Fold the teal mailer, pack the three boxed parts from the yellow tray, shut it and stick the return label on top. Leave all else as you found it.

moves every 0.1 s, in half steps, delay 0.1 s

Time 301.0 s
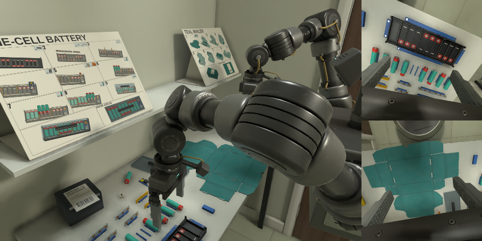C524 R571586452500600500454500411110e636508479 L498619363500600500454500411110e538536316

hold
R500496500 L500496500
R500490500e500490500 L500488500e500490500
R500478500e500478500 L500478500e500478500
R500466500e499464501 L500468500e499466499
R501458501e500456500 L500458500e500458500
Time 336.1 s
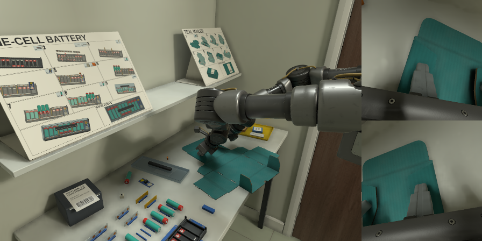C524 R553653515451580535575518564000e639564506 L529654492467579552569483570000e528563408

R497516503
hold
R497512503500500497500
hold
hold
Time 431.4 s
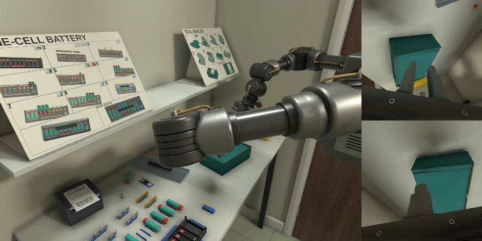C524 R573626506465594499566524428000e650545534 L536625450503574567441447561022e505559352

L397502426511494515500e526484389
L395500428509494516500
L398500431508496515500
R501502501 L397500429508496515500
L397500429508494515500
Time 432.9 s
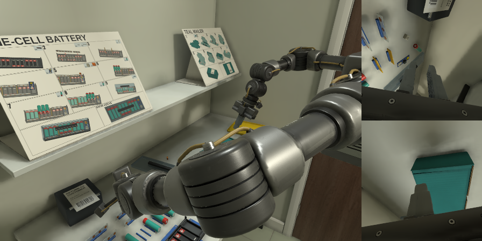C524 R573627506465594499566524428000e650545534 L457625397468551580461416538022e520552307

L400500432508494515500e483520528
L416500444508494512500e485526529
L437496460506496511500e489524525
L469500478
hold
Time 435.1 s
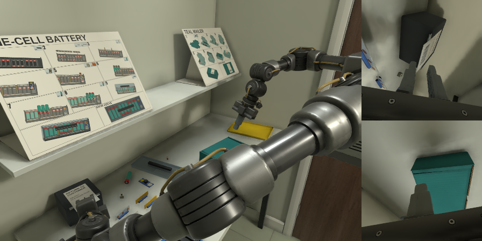C524 R573627506465594499566524428000e650545534 L435636385459537583473408528022e516571322

L485508532
L490500518499500501500
hold
L500498500
hold
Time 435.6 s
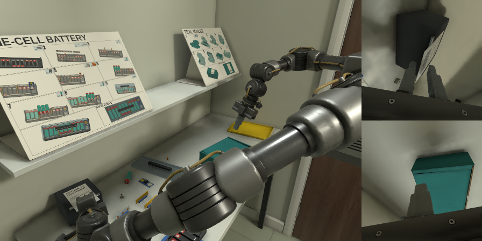C524 R573627506465594499566524428000e650545534 L431639391459536584474407527022e515576329

hold
L500500500500500500478
hold
hold
hold
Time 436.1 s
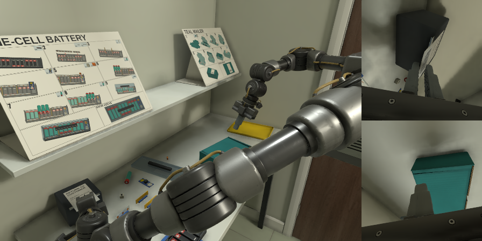C524 R573627506465594499566524428000e650545534 L431639391459536584474407527005e515576329

hold
L503516500
L508502491
L514474475
L533446460
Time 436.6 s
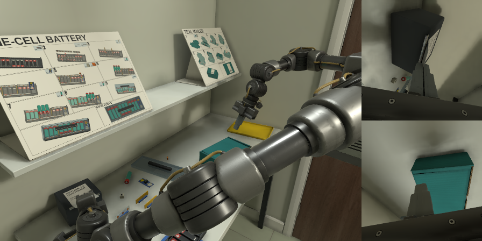C524 R573627506465594499566524428000e650545534 L431636392458534584475406525000e515576328

R504496498501500501500 L555422450
L577436477
L592466523
L597492563
L598502577
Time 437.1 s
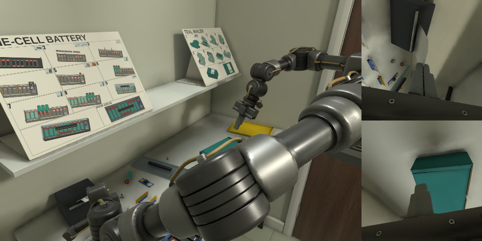C524 R574626505464593499566525429000e650545534 L446624386458536584474407527000e519557309

L599502575
L602500572
L602498572501502499500
L600500574e491510516
L599502575500502500500e487516523
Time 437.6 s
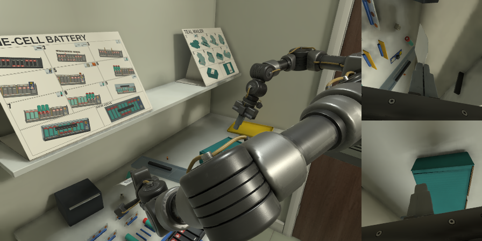C524 R573626506464593499566524429000e650545534 L471624405459536584474407527000e521555306

L598502574e485522529
L600502574500502500500
L600500574
L599502572
L599502572
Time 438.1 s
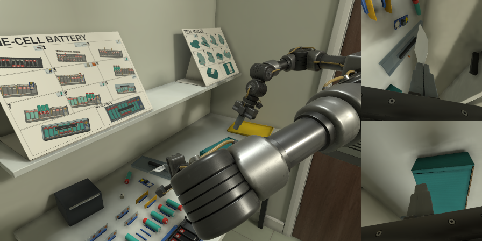C524 R573627506464593499566524429000e650545534 L496624423459536584474407527000e517562314

L600502574500502500500
L599500572e492574578
L600500574
L600500574
L602502575
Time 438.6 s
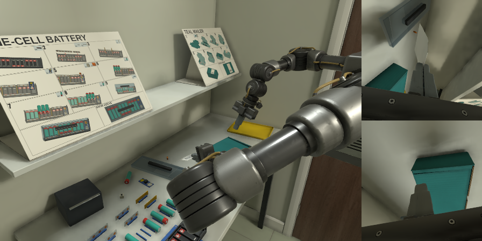C524 R573627506464593499566524429000e650545534 L521624441460536584474407527000e515579331

L599502572e550618603
L599500572e567620608
L600500574501502501500e597626598
L600500574e633634582
L599500572e663628570
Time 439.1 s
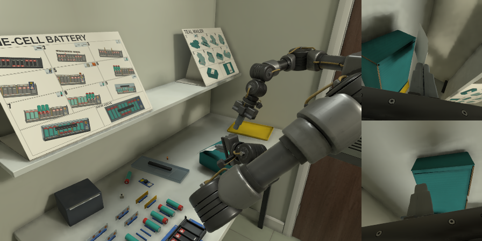C524 R573627506464593499566524428000e650545534 L546625459461536585474407527000e529609357

L588500563e662602559
L571500550e634568542
L546500533e589538526
L519500515e540514512
hold
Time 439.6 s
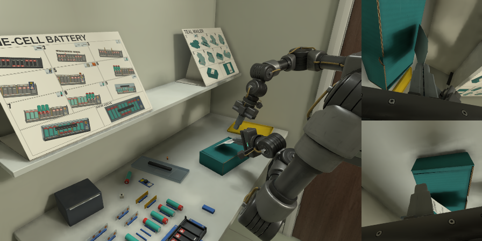C524 R573626506464593499566524429000e650545534 L566625474461536585474407527000e563631369

hold
hold
R481504485 L500514503506500505500
R457510470 L502530504512500511500
R434516454 L500544503513500512500
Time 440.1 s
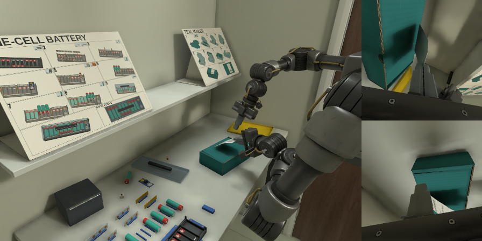C524 R572627505464593499565524428000e649545533 L566626474460534585476407526000e564631369

R424520450500498500500 L500548500512500511500
R426528450 L503542500507500507500
R437536454e433520446 L503532500504502504500
R457542467 L501516501
R475544480 L500506500
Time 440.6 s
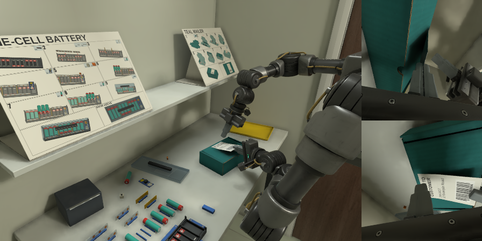C524 R555633494465594498566524429000e632550521 L567636475458523588483403518000e562631363

R491540492 L500500500
R499532499
R501518501
R501516501
L500500500500500500500
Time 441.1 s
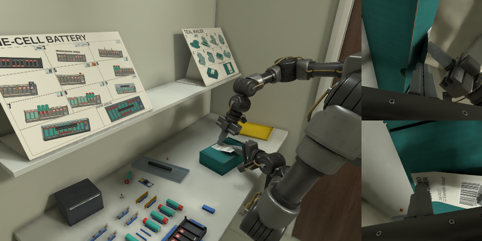C524 R552640491464593499566525429000e628555518 L567637475458523588484403518000e561631363

hold
hold
L501500499500500500513
hold
hold
hold
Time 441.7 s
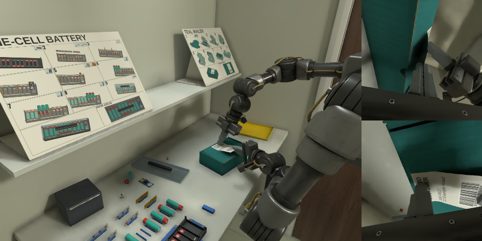C524 R552640491464593499566525429000e628555518 L567637475458523588484403518006e562631363

hold
hold
L503498494
R501514501 L509496478
L513492461
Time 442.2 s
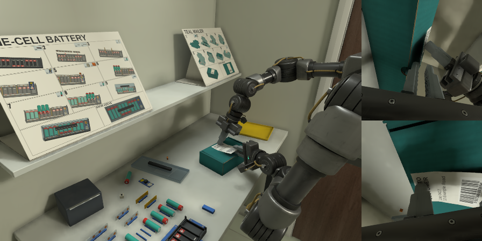C524 R552640491464593499566525429000e628555518 L567636474458523588484403518013e562631363

L514488448e511500461
R501506501 L500484446
R501490501 L480480450
R511482491 L465476455
R527478473 L461472454
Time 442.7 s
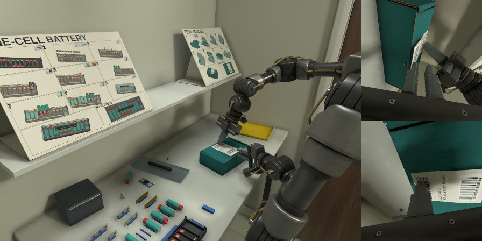C524 R552640491464593499566524429000e628555518 L568633462458523588484403518013e562631353

R538490464 L462472453500500500537
R531506469 L462474453e458470457
R519522479 L464478460e461470462
R508528491 L469482469e469474469
R501522499 L480488480e480484480
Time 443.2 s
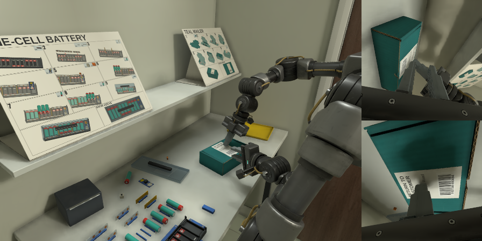C524 R558639484464593499566524429000e630555519 L558626451458523588484403518030e552624342

R501516501 Le491492492
R501506501
R501490501
R511478491
R527476473
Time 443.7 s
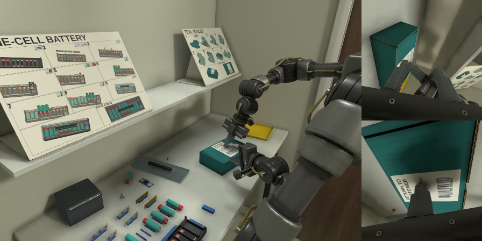C524 R558640484464593499566524429000e630556519 L556625448458523588484403518050e549622339

R536488463
R531506469e500500500
R517520481
R507526493
R503524497
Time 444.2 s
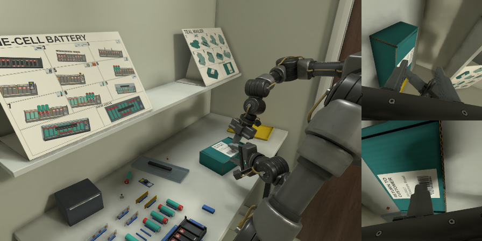C524 R565639478464593499566525429000e631555520 L556625448458523588484403518050e549622339

R500516500
hold
hold
hold
hold
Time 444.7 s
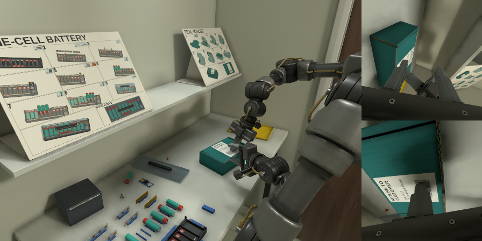C524 R565641477464593499566525429000e631557519 L556625448458523588484403518050e549622339

hold
R503484503
R507454507500500497540
R523428523500500500540
R543420539500500500540
R555420549500500500540
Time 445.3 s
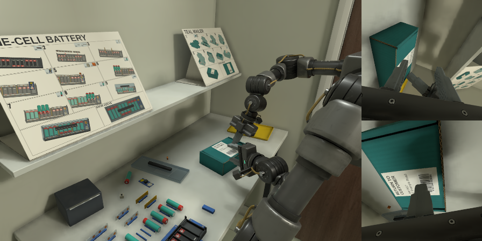C524 R567633479465594499566524429003e633551522 L555625448458523588483403518050e549622339

R557422554500500500540e562438545
R555426555500500500528e567438542
R552426552
R545438543
R534454531
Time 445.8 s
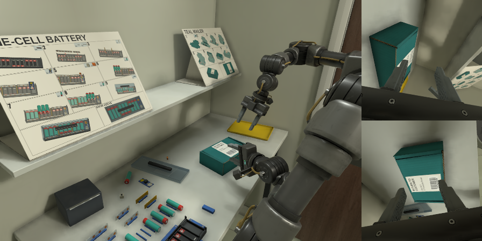C524 R580614492464593499566525429060e649537533 L556625448458523588484403518050e549622339

R518476516
hold
R500500500
hold
hold
